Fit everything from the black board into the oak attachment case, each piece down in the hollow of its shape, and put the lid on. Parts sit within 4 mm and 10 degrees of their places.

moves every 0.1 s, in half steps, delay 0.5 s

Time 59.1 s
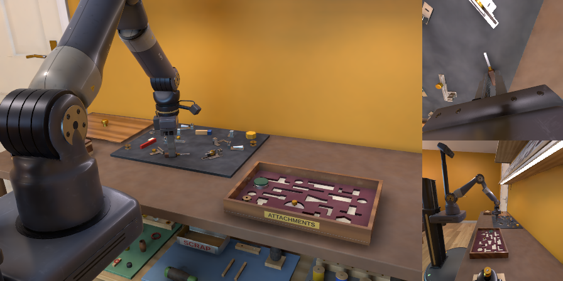C522 R463624529500600499504499400013e449500478

R500496498
R500488498
R501476496
R503462495500502500500
R508454492
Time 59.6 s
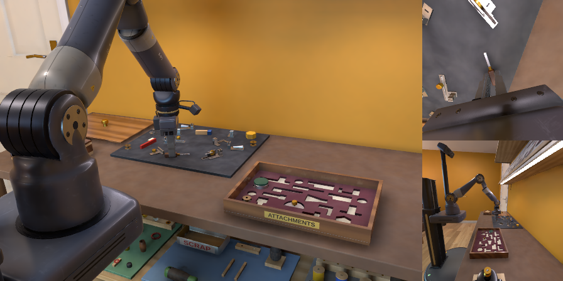C522 R463624529500600500503500400013e449500478

R527458482500504500500
R550470465500508500500
R574484448500512500500
R594494436500516500500
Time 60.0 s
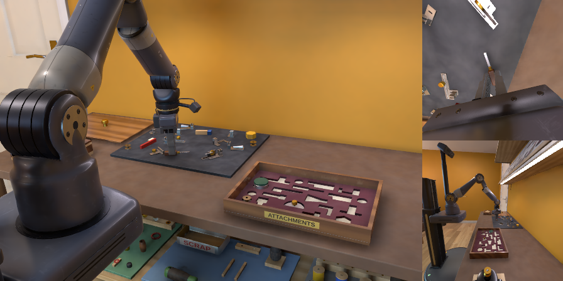C522 R464622529500600500504500400013e449498477

R602500428500518500500
R607498425500518500500
R609498423500518498500
R607500425499518498500
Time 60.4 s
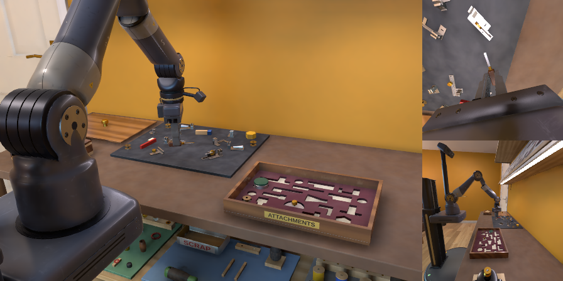C522 R470613525500600500500500400013e451492471

R607500425498518500500
R606498427500518500500
R606498427500518498500
R607500425499518498500
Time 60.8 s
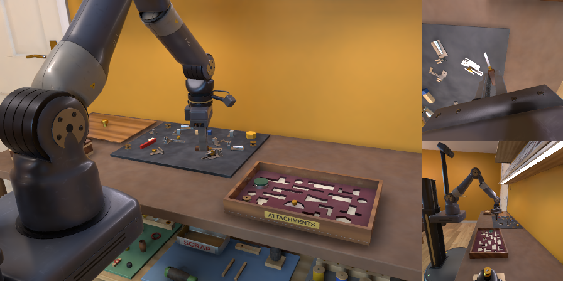C522 R491613510499600500487500401013e464490463

R607504425498518500500
R602508428500516500500
R589510437500514498500
R572508449500512498500
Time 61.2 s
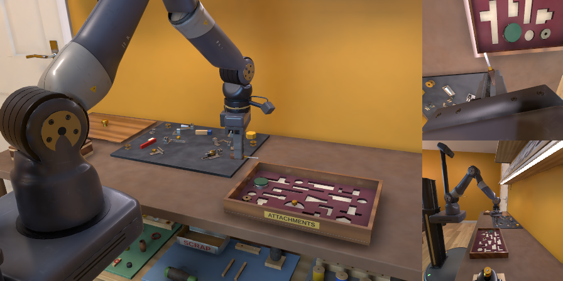C522 R515613494499600500473500404013e476491454

R544506470499508498500
R520506484498504500500
R505502495
hold
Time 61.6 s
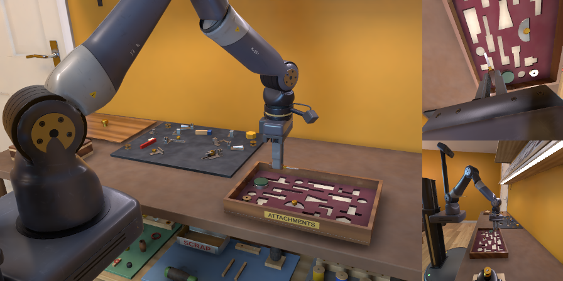C522 R538614478499600500461500408013e489496445

hold
hold
hold
R498498501
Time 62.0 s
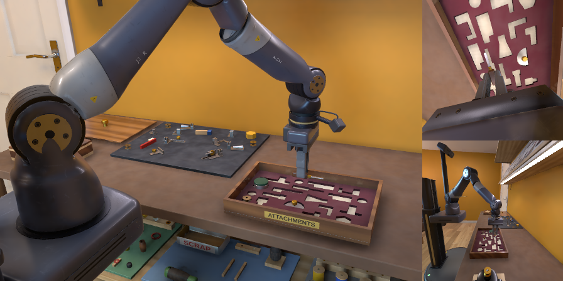C522 R550616471499600499455499411013e495500441

hold
hold
hold
hold
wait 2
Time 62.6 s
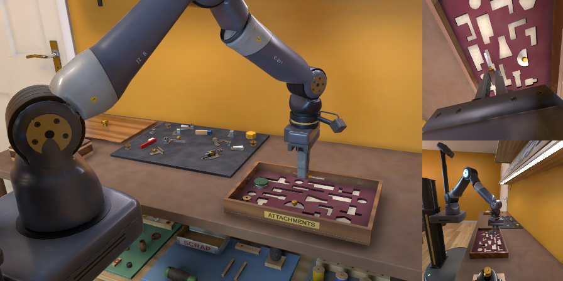C522 R550616471499600499455499411013e495500441

R499512498500498500500
R497526497
R499530498502498500500
R498524500
R498518500
R498514500
R500508498
R500506498
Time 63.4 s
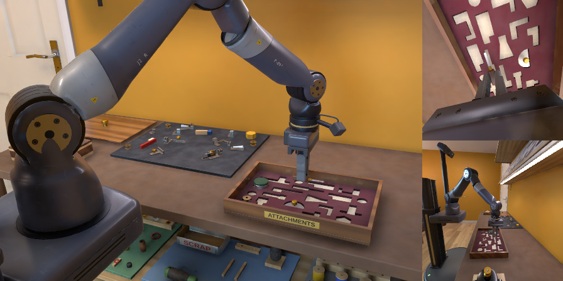C522 R549619471499600499455499411013e496502442

R498502500
hold
hold
hold
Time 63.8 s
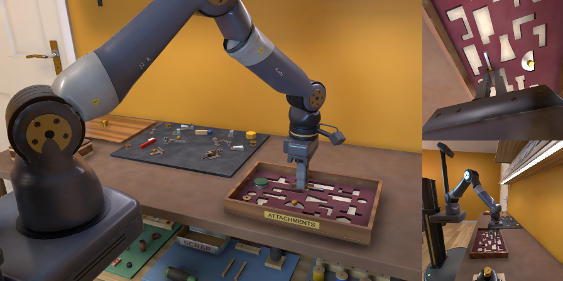C522 R549623471499600500456500410013e498505443

R499500498500500500510
R499500498500500500505
hold
hold
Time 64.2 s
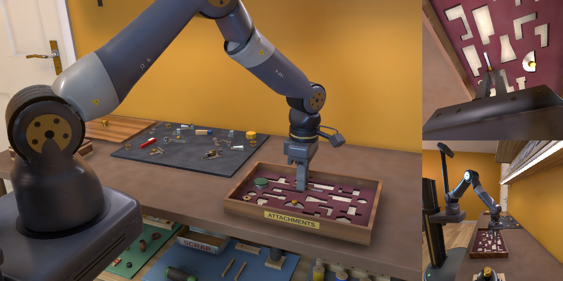C522 R549624471499600500456500410013e498505443

R498492500
R498484500
R498474501
R496464501
R483462510500498498505
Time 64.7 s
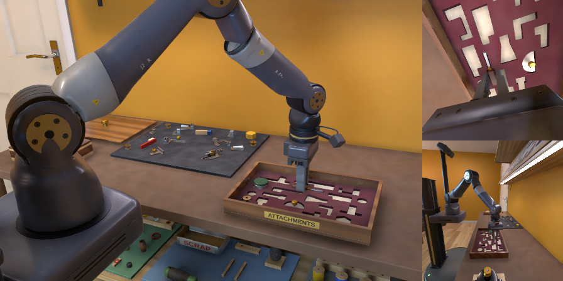C522 R549624471499600500456500410018e498505443

R461470524500496498500
R435480540500492500500
R412490557500488500500
R395498567500488500500
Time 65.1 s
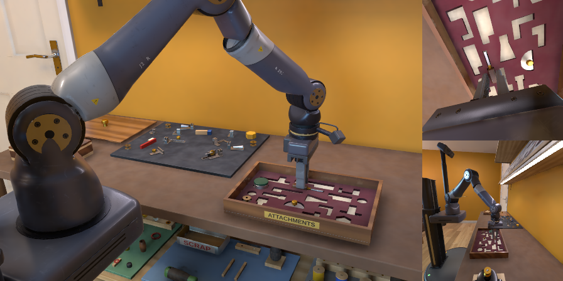C522 R549621471499600500456500410018e497503442

R388500572500488500500
R390498570500486500500
R389498570500486502500
R388498572500486502500
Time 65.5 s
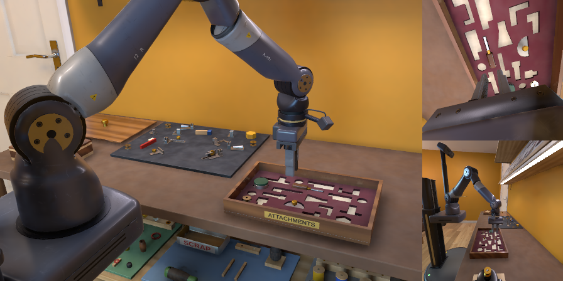C522 R541615476500600500459500409023e490497444

R390500572502486500500
R386500571502486500500
R390498570500486502500
R388498572500486502500
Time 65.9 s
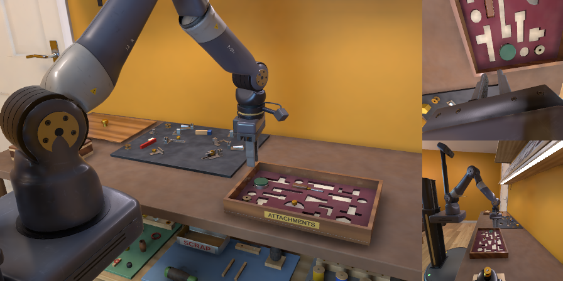C522 R518615491500600500468500405023e478492454

R390500570502486500500
R390500570502486500500
R392504571500486502500
R398506564500488502500
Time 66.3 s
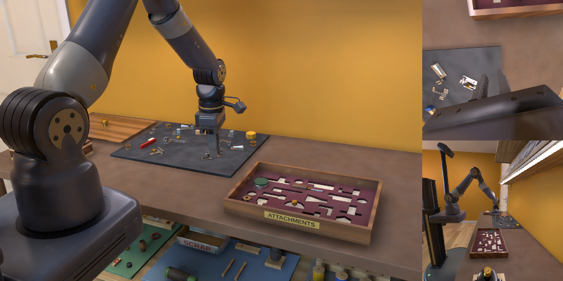C522 R493615507500600500479500402023e465490463

R417506552502490500500
R441506539502492500500
R466504521
R486502507
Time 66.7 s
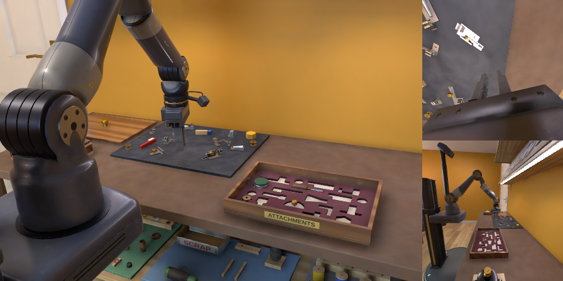C522 R468615523501600499489499401023e451492472

hold
hold
hold
hold
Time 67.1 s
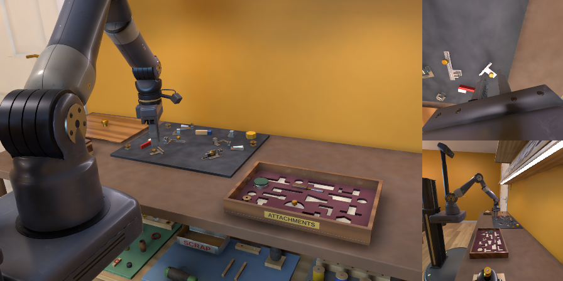C522 R450617536501600499498499400023e440497478

hold
R503498497
hold
R503498497
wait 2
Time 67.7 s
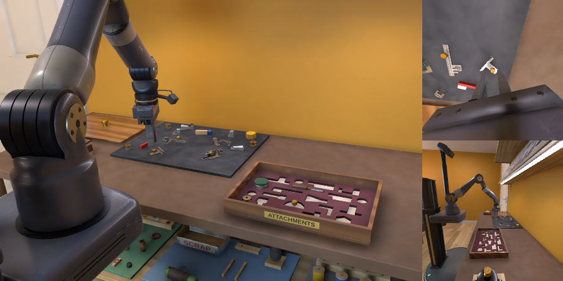C522 R448617537500600499498499400023e439498479

R500508498500498500500
R500520498500496500500
R500526498
R501524496
